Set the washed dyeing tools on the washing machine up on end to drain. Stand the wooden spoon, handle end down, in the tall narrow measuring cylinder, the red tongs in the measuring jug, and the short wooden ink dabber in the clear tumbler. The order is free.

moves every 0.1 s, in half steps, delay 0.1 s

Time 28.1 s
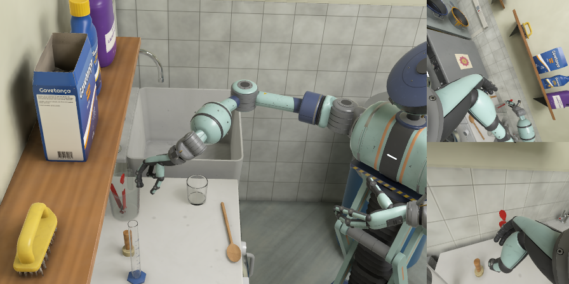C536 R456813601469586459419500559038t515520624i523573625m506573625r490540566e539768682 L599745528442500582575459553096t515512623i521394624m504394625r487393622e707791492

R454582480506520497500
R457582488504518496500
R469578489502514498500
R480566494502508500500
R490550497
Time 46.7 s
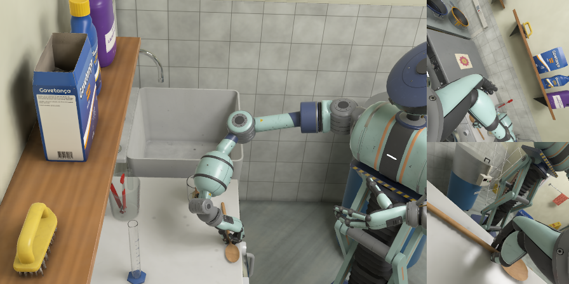C536 R529870602504600501599496516008t515532625i524555626m507555626r490540566e537786661 L599746528442500582575459553096t515512623i521394624m504394625r487393622e707791492

Rt501514496i499496498m499494497r500500497
Rt501515496i499495498m500494497
Rr500500497
Rt501513496r500500497
Ri498494498
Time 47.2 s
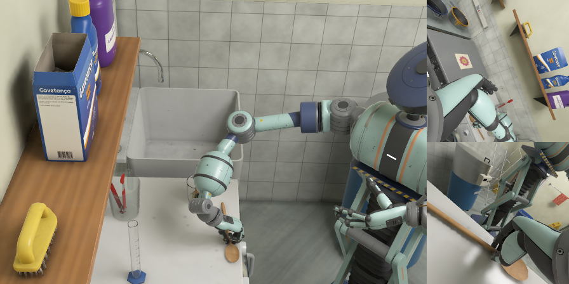C536 R528870602504600501599496516006t515534624i524555625m507555626r490540562e537786661 L599746528442500582575459553096t515512623i521394624m504394625r487393622e707791492

Rm499493497r500500497
R504496502
R504486502i499494498r500501497
R502470502
R496444498498500502500
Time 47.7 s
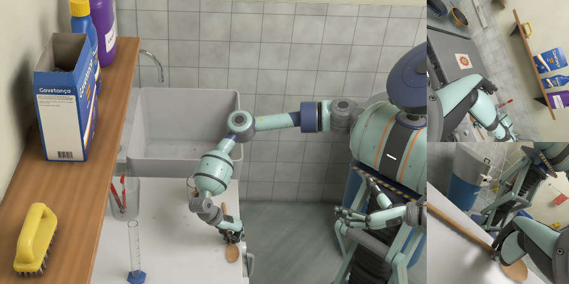C536 R528867602504600501599496516000t515542622i523552624m506551624r490541558e537785662 L599746528442500582575459553096t515512623i521394624m504394625r487393622e707791492

R493420493494504503500t501505499r500501499
R485406489487510507500t501505498i500497499
R477412482485512509500t500495502i501501501m500500501r500499509
R485446489490508505500t499499502i501499501
Rm500500501
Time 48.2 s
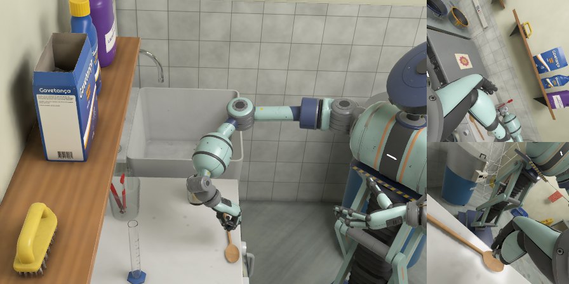C536 R524848599498600492599503510000t516540623i524552625m506551624r490541562e536778668 L599746528442500582575459553096t515512623i521394624m504394625r487393622e707791492

Rt500503500
R504498502t500501500i499500500 L502500502
Rt500496501i500507502m500498498
Rt499481503i501520504m499490486
Rt499466502i499539502m499487468
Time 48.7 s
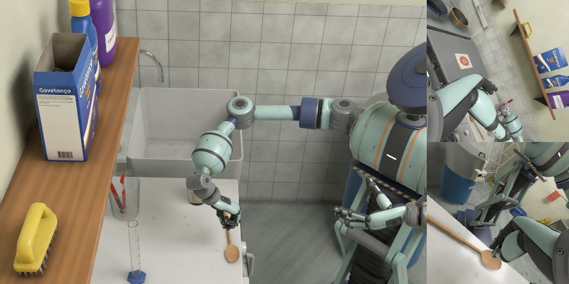C536 R524847599499600491600502509000t515538625i524555627m506550624r490540566e536777669 L599746528442500582575459553096t515512623i521394624m504394625r487393622e707791492

Rt500457498i493539498m501493459
Rt501467497i493531496m501501468
Rt501480496i495518495m500504484
Rt500491498i496509497
Rt500496499m500502497
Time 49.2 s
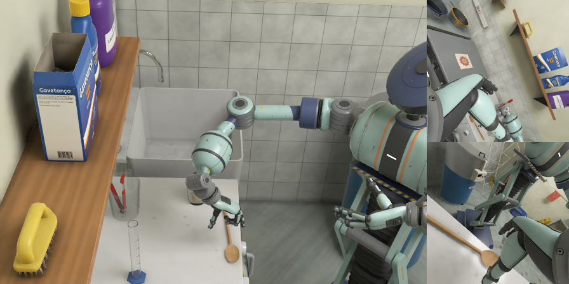C536 R524848599499600491600502509068t515490623i517604624m506542577r490540566e536777669 L599746528442500582575459553096t515512623i521394624m504394625r487393622e707791492

Rm500502497
Rt500502501i500498501
R507510507502500500500t500506501i500490502
R515526515506500499500t500509501i500487501
R522550522510500499500t500511501i500486498
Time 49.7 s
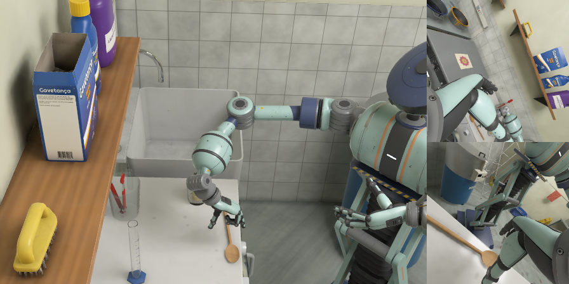C536 R525850600499600493600502509062t515493624i515596626m506543574r490540566e536778669 L599746528442500582575459553096t515512623i521394624m504394625r487393622e707791492

R524570524512500499500t500511500i500489492
R520572520510500499500t500507500i500490487
R513562513i501491485
R507546509t500500497i501491490
R504532504t500504494i501491496
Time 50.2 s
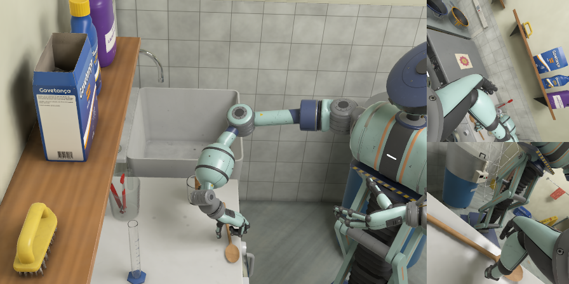C536 R529867604500600500600500509042t515504624i516577608m506543574r490540566e537784667 L599746528442500582575459553096t515512623i521394624m504394625r487393622e707791492

R504516502t500508487i501491499
Rt501511484i501495500
Rt501510488i501497500
Rt501510494i500499500
Rt501509498
